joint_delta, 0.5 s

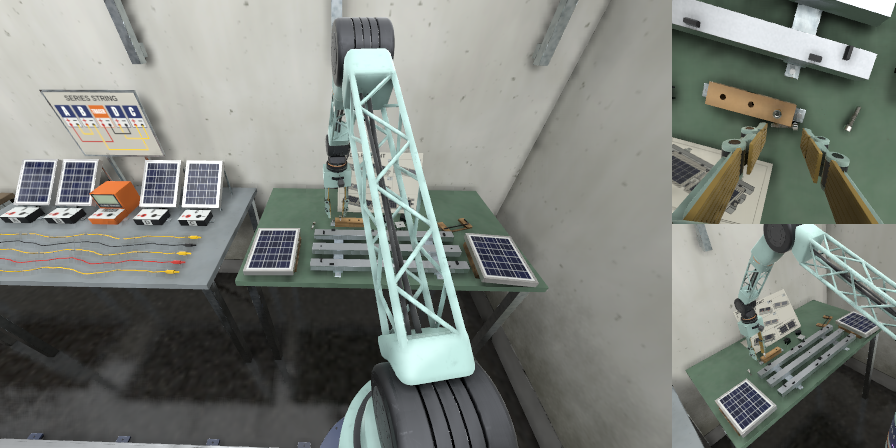R joints 31 54 87 0 40 2, 785 -459 872, 0 0 -100, 55 83 0, 57. Torso joints 166. Base. Camera 45 156 1605, 59 -49 -64, -64 -77 0

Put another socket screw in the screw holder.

R500518502500479499500 B500500500
